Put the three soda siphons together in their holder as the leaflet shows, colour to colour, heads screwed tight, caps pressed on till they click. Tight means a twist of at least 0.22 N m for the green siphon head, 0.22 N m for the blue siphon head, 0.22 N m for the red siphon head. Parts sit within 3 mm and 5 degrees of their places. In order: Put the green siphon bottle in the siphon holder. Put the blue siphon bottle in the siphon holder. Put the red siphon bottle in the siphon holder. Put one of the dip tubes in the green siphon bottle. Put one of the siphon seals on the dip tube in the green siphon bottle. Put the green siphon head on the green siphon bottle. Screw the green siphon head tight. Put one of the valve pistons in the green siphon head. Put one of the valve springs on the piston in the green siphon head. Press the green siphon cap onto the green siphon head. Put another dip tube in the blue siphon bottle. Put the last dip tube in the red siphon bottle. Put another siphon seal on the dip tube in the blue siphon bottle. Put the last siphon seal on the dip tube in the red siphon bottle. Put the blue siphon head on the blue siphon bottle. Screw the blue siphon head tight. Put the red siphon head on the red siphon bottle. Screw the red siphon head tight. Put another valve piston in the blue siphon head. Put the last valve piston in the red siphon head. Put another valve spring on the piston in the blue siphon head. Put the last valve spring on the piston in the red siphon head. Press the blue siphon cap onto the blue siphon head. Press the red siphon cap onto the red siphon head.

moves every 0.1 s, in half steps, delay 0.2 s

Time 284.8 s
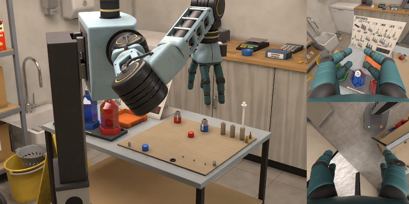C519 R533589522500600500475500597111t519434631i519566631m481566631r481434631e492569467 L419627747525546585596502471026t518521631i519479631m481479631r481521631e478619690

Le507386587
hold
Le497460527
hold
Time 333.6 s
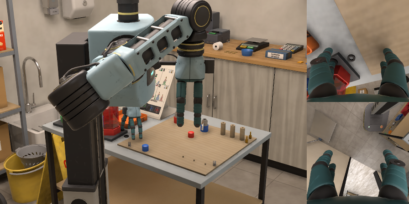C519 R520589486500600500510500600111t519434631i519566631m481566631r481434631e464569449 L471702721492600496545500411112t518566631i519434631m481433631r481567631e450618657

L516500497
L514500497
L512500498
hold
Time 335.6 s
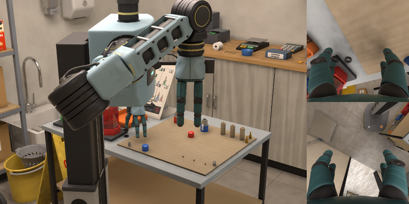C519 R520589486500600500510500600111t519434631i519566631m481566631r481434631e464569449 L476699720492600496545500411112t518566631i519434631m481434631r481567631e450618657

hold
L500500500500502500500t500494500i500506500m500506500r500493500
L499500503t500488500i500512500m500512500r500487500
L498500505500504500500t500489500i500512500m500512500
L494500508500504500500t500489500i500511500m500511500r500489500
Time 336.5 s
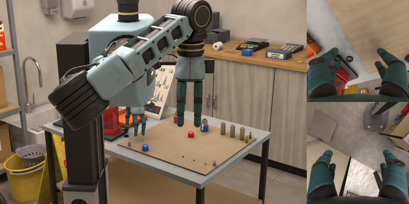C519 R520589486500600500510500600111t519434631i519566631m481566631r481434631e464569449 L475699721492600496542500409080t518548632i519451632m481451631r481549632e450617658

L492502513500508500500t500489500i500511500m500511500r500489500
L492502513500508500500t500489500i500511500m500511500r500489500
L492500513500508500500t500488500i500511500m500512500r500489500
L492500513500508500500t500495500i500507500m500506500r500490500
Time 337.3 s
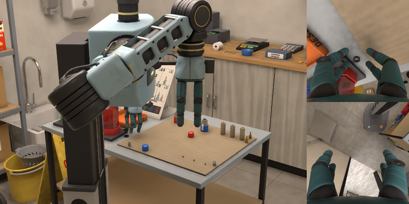C519 R520589486500600500510500600111t519434631i519566631m481566631r481434631e464569449 L472699726492600497533500406037t518526631i519473631m481473631r481526631e451616661

L494500513500508500500t500502501i500499501m500499501r500501501
L494502513499508498500
L492502513499508498500i500496501r500505501
L492502513500508500500
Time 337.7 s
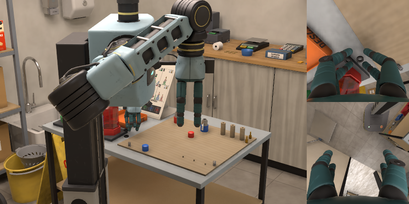C519 R520589486500600500510500600111t519434631i519566631m481566631r481434631e464569449 L471699728492600498530500404028t519522631i519478630m481478630r481521630e451616663

L492500513500508500500t500501500m500499500
L494500513500508500500
L494500513502508499500
L492502513502508499500
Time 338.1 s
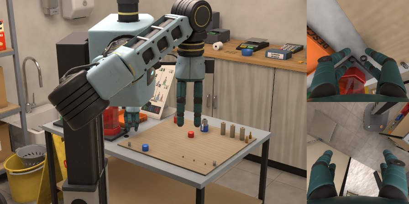C519 R520589486500600500510500600111t519434631i519566631m481566631r481434631e464569449 L470699730493600498525500403032t519524631i519476631m481476631r481524631e452615665

L494500513
L493500511500506500500
L496500508
L498500505
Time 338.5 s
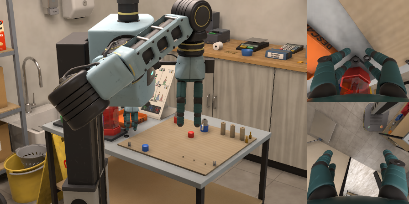C519 R520589486500600500510500600111t519434631i519566631m481566631r481434631e464569449 L469700732493600499521500402033t519525631i519476631m481476631r481525631e453615666

hold
hold
L500500500
hold
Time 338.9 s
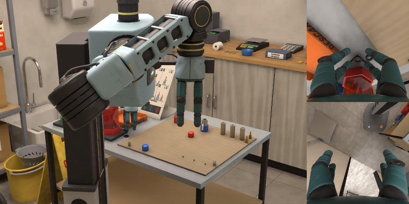C519 R520589486500600500510500600111t519434631i519566631m481566631r481434631e464569449 L468700733493600499520500402033t519525631i519476631m481476631r481525631e453614667

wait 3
L500504500
L500510500
L503518501500502500500
L503520501
L502518499
L502512499
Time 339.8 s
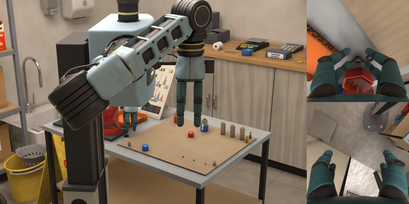C519 R520589486500600500510500600111t519434631i519566631m481566631r481434631e464569449 L468701733493600499520500402033t519525631i519476631m481476631r481525631e454615667

L500506500
L500502500
hold
hold
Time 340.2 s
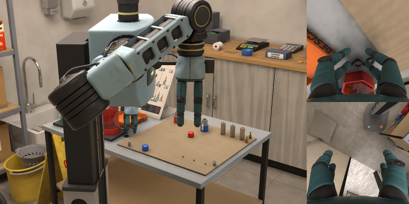C519 R520589486500600500510500600111t519434631i519566631m481566631r481434631e464569449 L469704733493600499519500402033t519525631i519476631m481476631r481525631e455616668

hold
L500500500
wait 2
Lt500495500i500505500m500505500r500495500
hold
Lt500494500m500505500r500495500
Lt500494500i500505500m500505500r500495500
Lt500494500i500505500m500505500r500495500
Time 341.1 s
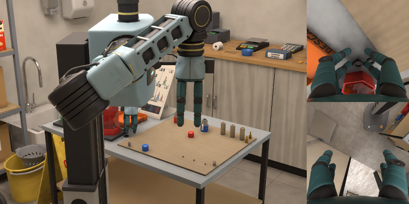C519 R520589486500600500510500600111t519434631i519566631m481566631r481434631e464569449 L469704733493600499519500402025t518520631i519479631m481479631r481521631e455616668

Lt500494500m500505500r500495500
Lt500494500i500505500m500501500r500501500
Lt500494500i500505501r500501500
Lt500494499i500505500m500500499
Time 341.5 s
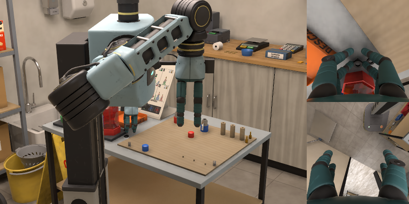C519 R520589486500600500510500600111t519434631i519566631m481566631r481434631e464569449 L469704733493600499519500402013t518513631i519484631m481483632r481518631e455616668

Lt500494500i500505500
Li500506500
Lt500497500i500505500
Li500505500
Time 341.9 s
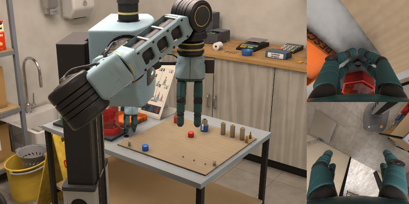C519 R520589486500600500510500600111t519434631i519566631m481566631r481434631e464569449 L469704733493600499519500402000t518506631i519490631m481482631r481519631e455616668

Lt500496498i500505497m500505498r500494498
hold
Li500505497m500506499r500493498
Lm500505499
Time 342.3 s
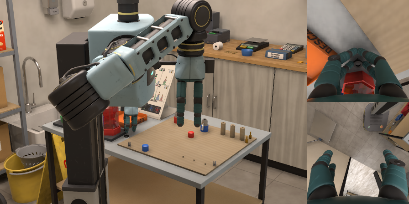C519 R520589486500600500510500600111t519434631i519566631m481566631r481434631e464569449 L469704733493600499519500402000t518505631i519492631m481483630r481518631e455616668

hold
hold
hold
Li500505498
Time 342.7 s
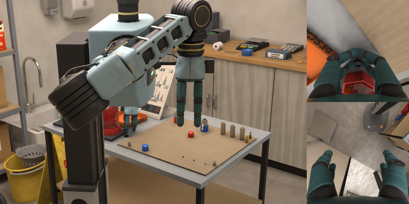C519 R520589486500600500510500600111t519434631i519566631m481566631r481434631e464569449 L469704733493600499519500402000t518505631i519492631m481484631r481516631e455616668

Li500504498
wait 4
Lt500498499
hold
hold
L500496500
L502492499
L502488499
L504484501i500504498
L504482501
L505484502
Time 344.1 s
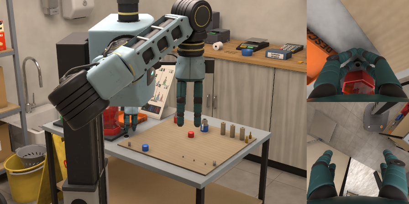C519 R520589486500600500510500600111t519434631i519566631m481566631r481434631e464569449 L469703733493600499519500402000t518505631i519492631m481484631r481516631e454615667

L504490501
hold
hold
Lt500498499
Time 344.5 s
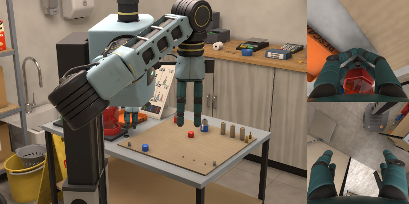C519 R520589486500600500510500600111t519434631i519566631m481566631r481434631e464569449 L469700734493600499519500402000t518505631i519492631m481484631r481516631e454615667

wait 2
L503488501
L505476502i500503499
L508452504
L510432505e475474502
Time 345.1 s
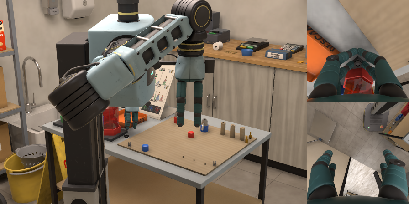C519 R520589486500600500510500600111t519434631i519566631m481566631r481434631e464569449 L470699734493600499519500402000t518505631i519492631m481484631r481516631e453614667

L510406509
L507388514e473470503
L498374520e482480502
L487370524e492492503
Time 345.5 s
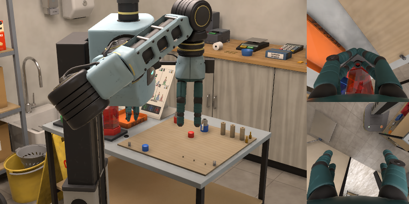C519 R520589486500600500510500600111t519434631i519566631m481566631r481434631e463569449 L471685735493600499519501402000t518505631i519491631m481484631r481516631e448610667

L468372528e493484509
L450380532
L430392535
L411404537e486460522
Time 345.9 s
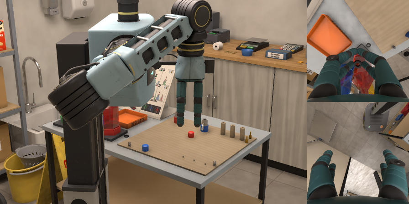C519 R520589486500600500510500600111t519434631i519566631m481566631r481434631e463569449 L467664740493600499519501402000t518505631i519491631m481484631r481516631e447607668

L395420534e490468518
L385438528
L375458518e489474510
L372476511e492478507
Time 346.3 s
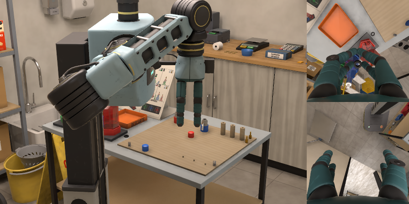C519 R520589486500600500510500600111t519434631i519566631m481566631r481434631e463569449 L454651745494600499519500402000t518505631i519491631m481484631r481516631e445602671

L381492504e496486508
L394504501e503492509
L419512499e505496509
L442516499
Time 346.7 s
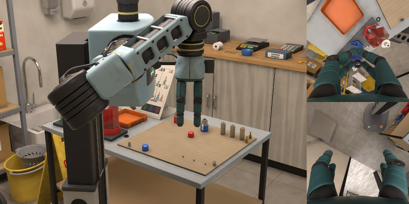C519 R520589486500600500510500600111t519434631i519566631m481566631r481434631e463569449 L434647748494600498519500402000t518505631i519491631m481484631r481516631e443598672

L463516498
L478512499
hold
L496504499
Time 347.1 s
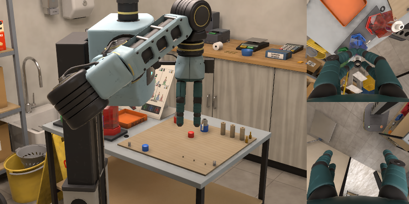C519 R520589486500600500510500600111t519434631i519566631m481566631r481434631e463569449 L423649748494600499519500402000t518505631i519491631m481484631r481516631e444597674

hold
hold
hold
hold
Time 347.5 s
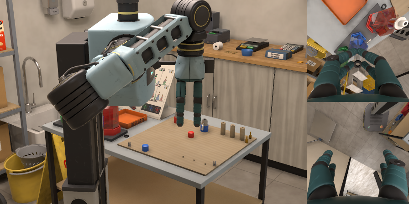C519 R520589486500600500510500600111t519434631i519566631m481566631r481434631e463569449 L423650748493600499519500402000t518505631i519491631m481484631r481516631e444597674

hold
L502500499
L502502499
L504506499
L504508499
L504508499
L502506499
hold
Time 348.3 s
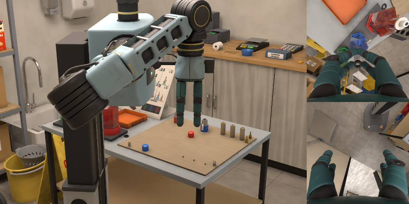C519 R520589486500600500510500600111t519434631i519566631m481566631r481434631e463569449 L423651748493600499519500402000t518505631i519491631m481484631r481516631e444597674

L502502499
hold
hold
hold
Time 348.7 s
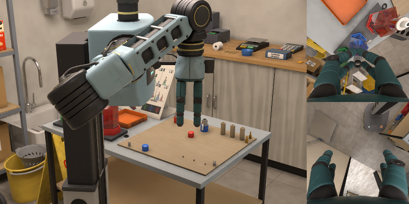C519 R520589486500600500510500600111t519434631i519566631m481566631r481434631e463569449 L423652748493600499519500402000t518505631i519491631m481484631r481516631e445598674

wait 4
L501502497500504500500
L501502497500508500500
L501504497500512500500
L501504496500516500500
L501504496500522500500
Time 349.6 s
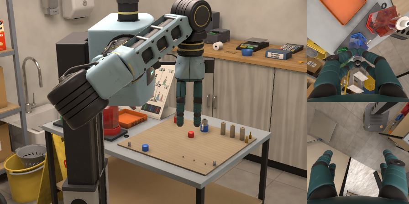C519 R520589486500600500510500600111t519434631i519566631m481566631r481434631e463569449 L423652747493600499515500401000t518505631i519491631m481484631r481516631e444598674

L502502493500528500500e502514493
L502502493500532500500
L502502493500534500500
L502502493500534500500
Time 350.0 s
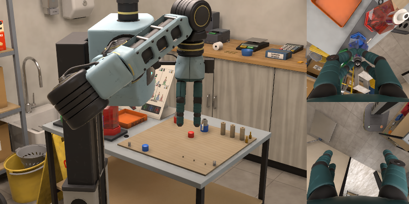C519 R520589486500600500510500600111t519434631i519566631m481566631r481434631e463569449 L423653747493600500501500400000t518505631i519491631m481484631r481516631e444599672

L502502493500532500500
L501504496500528500500
L501506496500522500500
L501508497500518500500
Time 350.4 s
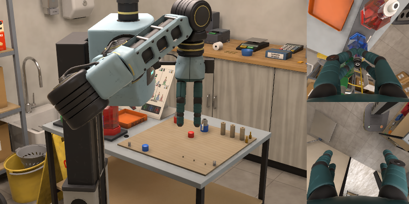C519 R520589486500600500510500600111t519434631i519566631m481566631r481434631e463569449 L423653746493600501482500402000t518505631i519491631m481484631r481516630e443600670

L501508497500516500500r500496499
L501506497500514500500
L501502497500510500500
L501500497500506500500
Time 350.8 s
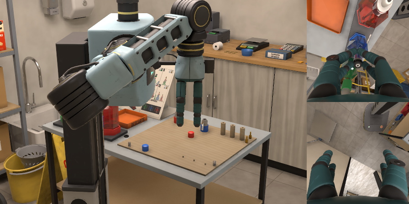C519 R520589486500600500510500600111t519434631i519566631m481566631r481434631e463569449 L423654745493600502474500404000t518505631i519491631m481483631r481517631e443600670

L500500500500504500500
L500500500
hold
hold
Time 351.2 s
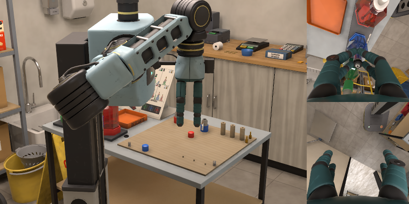C519 R520589486500600500510500600111t519434631i519566631m481566631r481434631e463569449 L423655745493600502470500405000t518505631i519491631m481483631r481517631e443600669

Lt500499499
Lt500509501i500494501m500498500r500503500
Lt500527503i500476502m500484501r500516501
Lt500534501i500465500m500475500r500525500
Lt500531499i500469499m500476500r500523500
Lm500485499r500515499
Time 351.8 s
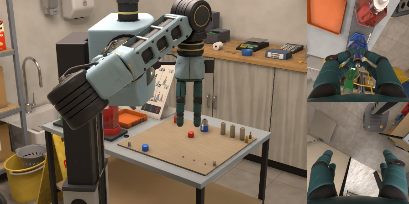C519 R520589486500600500510500600111t519434631i519566631m481566631r481434631e463569449 L423655745493600502470500405025t518521633i519480632m481476632r481525632e443600669

Li500492499
hold
hold
Lt500499500e510512503
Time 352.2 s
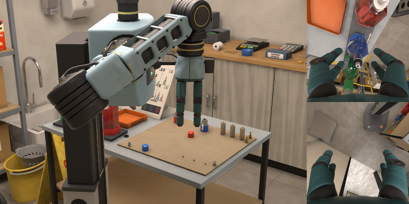C519 R520589486500600500510500600111t519434631i519566631m481566631r481434631e463569449 L423655745493600502470500405073t518545631i519456631m481457631r481543631e443600669

Le517520505
hold
Le514514504
L502496499
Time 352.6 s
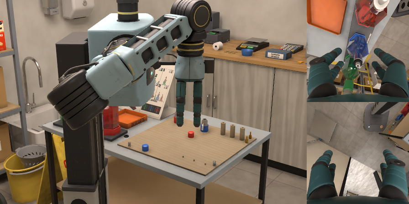C519 R520589486500600500510500600111t519434631i519566631m481566631r481434631e463569449 L423655745494600502470500405072t518544631i519456631m481456631r481544631e444603670

L502490499
L504480494
L510468486
L522458471499502498500
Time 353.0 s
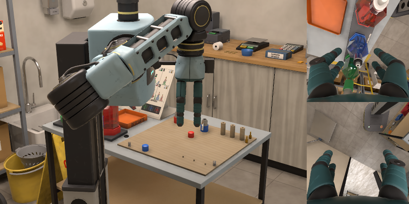C519 R520589486500600500510500600111t519434631i519566631m481566631r481434631e463569449 L423653745493600502470500405072t518544631i519456631m481456631r481544631e445603670

L536452451498504494500
L552456431497506492500
L568464410497506491500
L578478396496506489500
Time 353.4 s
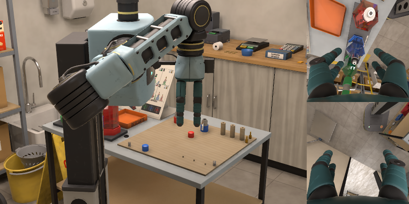C519 R520589486500600500510500600111t519434631i519566631m481566631r481434631e463569449 L427647740495600503468501405072t518544631i519456631m481456631r481544631e443605666

L584496388495508487500e501548406
L584512388495508487500
L584530390495508487500
L578540396495508487500
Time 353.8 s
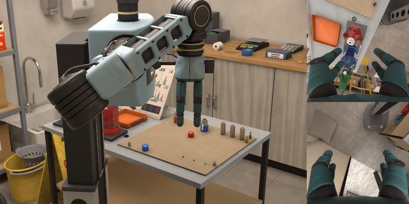C519 R520589486500600500510500600111t519434631i519566631m481566631r481434631e464569449 L440644721500600502464502407072t518544631i519455631m481456631r481544631e442614648

L571548407495506487500
L560546422494506489500
L545538442495504491500
L529528462e528518465
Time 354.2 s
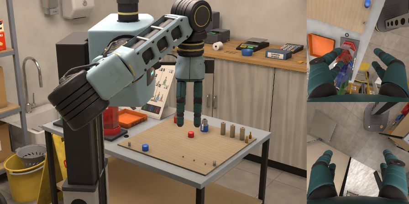C519 R520589486500600500510500600111t519434631i519566631m481566631r481434631e464569449 L451650706506600501461503408072t518544631i519455631m481456631r481544631e446619636

L517516481e522514484
hold
hold
hold
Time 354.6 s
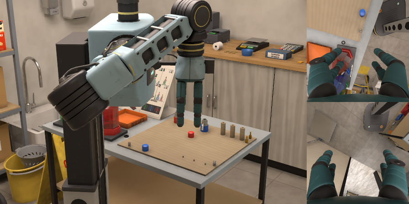C519 R520589486500600500510500600111t519434631i519566631m481566631r481434631e463569449 L456654700509600499460503409072t518544631i519455631m481456631r481544631e450623628

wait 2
B499501497
B493504487
B484510472
B475517455
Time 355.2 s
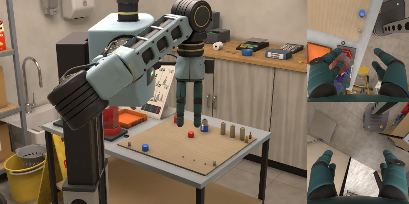C519 R519589486500600500510500599111t519434631i519566631m481566631r481434631e461569450 L457654700509600499459502409072t518544631i519455631m481456631r481544631e450623629

B469522442
B464525432
B461527428
B462527428
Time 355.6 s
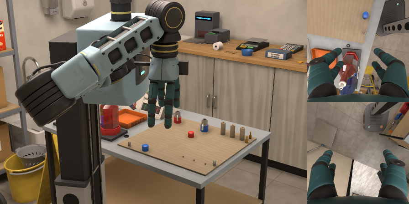C519 R501589487500600500521500598111t519434631i519566631m481566631r481434631e440569458 L463654707509600498449503414072t518544631i519455631m481456631r481544631e448623637

B465525434
B470521444
B477515458
B487509474
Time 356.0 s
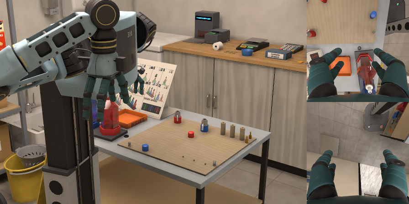C519 R465588497500600500542500591111t519434631i519566631m481566631r481434631e397569483 L476655720508600496432502427072t518544631i519455631m481456631r481544631e447623655

hold
hold
hold
hold
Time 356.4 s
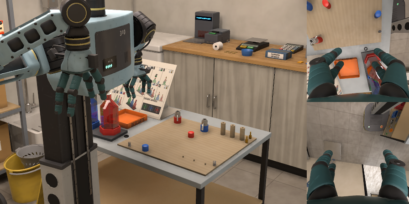C519 R456588502500600500548500588111t519434631i519566631m481566631r481434631e390569489 L481655723508600495427502432072t518544631i519455631m481456631r481544631e448623659

hold
hold
hold
hold
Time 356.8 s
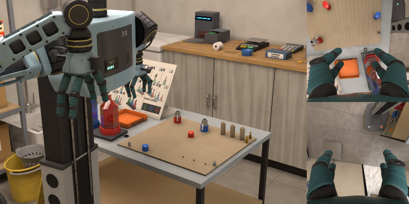C519 R456589500500600500548500588111t519434631i519566631m481566631r481434631e390569489 L481654722508600495427502432072t518544631i519455631m481456631r481544631e448623659

hold
hold
hold
hold
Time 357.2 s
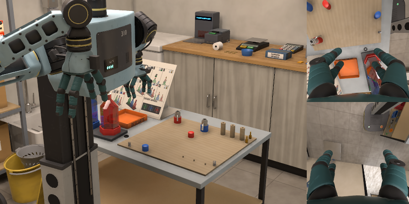C519 R456589501500600500548500588111t519434631i519566631m481566631r481434631e390569489 L481655723508600495427502432072t518544631i519455631m481456631r481544631e448623659

L501510502499500498500
L499522503497500497500e513510493
L497542503496500495500e522516490
L497560503494500494500e526520489
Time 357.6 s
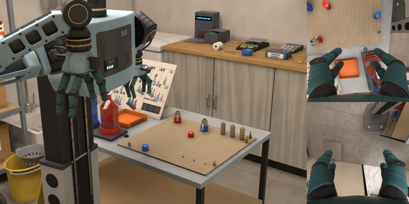C519 R456589501500600500548500588111t519434631i519566631m481566631r481434631e390569489 L481655723508600495427503432072t518544631i519455631m481456631r481544631e448623658

L495580504490502491500e521516488
L493592505490502489500e509506495
L492600507489502487500e504502501
L490600508490500489500
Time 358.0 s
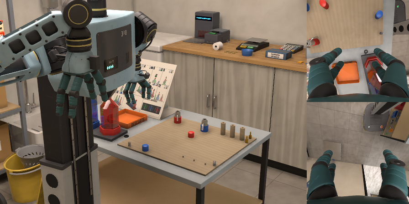C519 R456589501500600500548500588111t519434631i519566631m481566631r481434631e390569489 L480665723513599490427503432072t518544631i519455631m481456631r481544631e452626657

L490596508492500490500
L490590508495500491500
L490580508495500493500
L491570510
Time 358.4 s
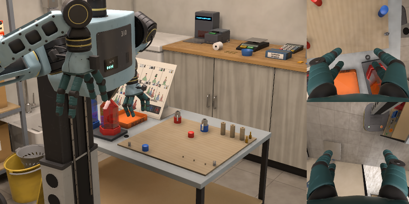C519 R456589501500600500548500588111t519434631i519566631m481566631r481434631e389569489 L479682724519597484427503432072t518544631i519455631m481456631r481544631e453626659

L491560510
L493548509
L494536506
L497522503
